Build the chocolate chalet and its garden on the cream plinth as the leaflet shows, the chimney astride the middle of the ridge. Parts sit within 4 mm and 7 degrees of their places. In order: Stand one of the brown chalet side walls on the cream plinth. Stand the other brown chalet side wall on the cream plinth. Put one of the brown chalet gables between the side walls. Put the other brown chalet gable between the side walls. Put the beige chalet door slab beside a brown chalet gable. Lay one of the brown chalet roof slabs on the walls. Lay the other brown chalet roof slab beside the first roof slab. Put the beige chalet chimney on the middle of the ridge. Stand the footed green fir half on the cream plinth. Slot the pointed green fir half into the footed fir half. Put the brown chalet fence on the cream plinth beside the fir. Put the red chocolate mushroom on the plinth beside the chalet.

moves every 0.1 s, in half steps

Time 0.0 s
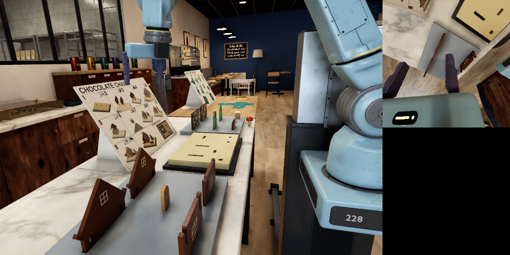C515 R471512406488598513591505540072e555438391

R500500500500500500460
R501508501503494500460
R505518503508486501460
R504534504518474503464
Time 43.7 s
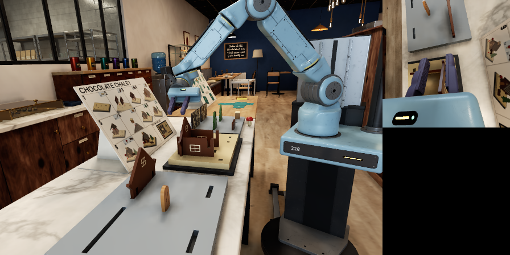C515 R477537421477557421404501529030e551456459

R452530412500498500500
R451532415506498500500
R454530421511500498500
R455530419513500497500
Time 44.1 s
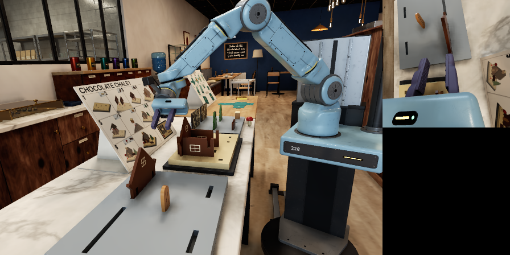C515 R466544403479560423404501527030e544467449

R462530430511500498500
R471528443510500499500
R481522461507500499500
R490514480
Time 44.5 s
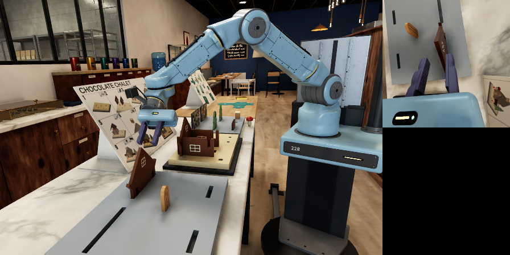C515 R460550390480566427404501527030e540476440

R496506496
R499502499
hold
hold
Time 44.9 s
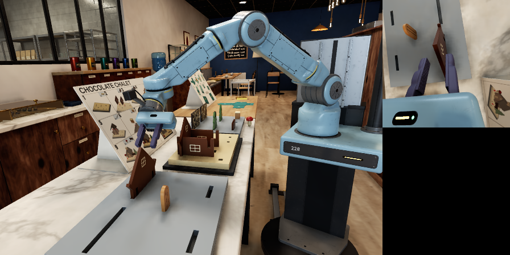C515 R459550389480566427404501527030e540477439

R500504494
R499510487
R500516479
R500520473
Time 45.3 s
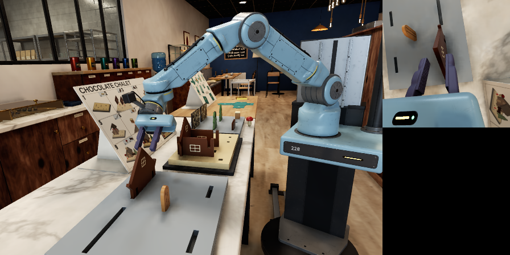C515 R459552387480566427404501527030e539479438

R503520473
R503518479
R504510489
R505504493
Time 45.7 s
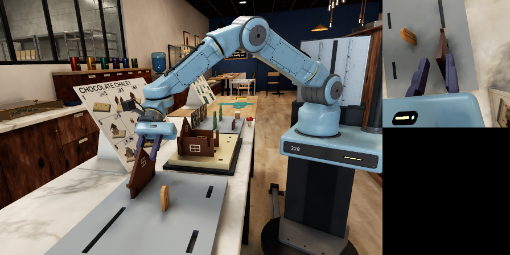C515 R460556382480566427404501527030e539481435

hold
hold
R500502500501500499478
hold
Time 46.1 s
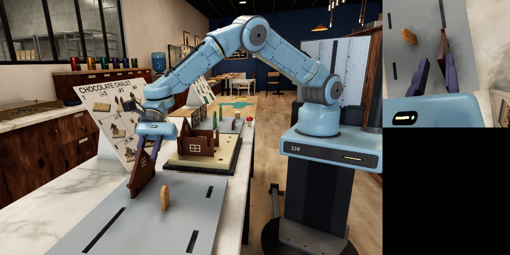C515 R460556382480566428404501527030e539481435

R500500500
hold
hold
R500500500500500500497
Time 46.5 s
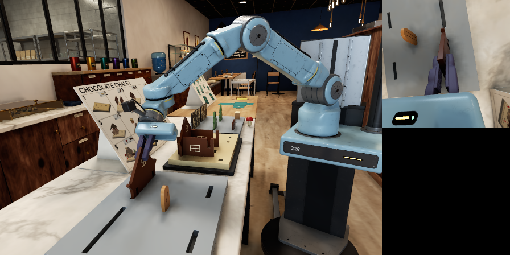C515 R460556382480566428404501527008e539481435

hold
hold
hold
hold
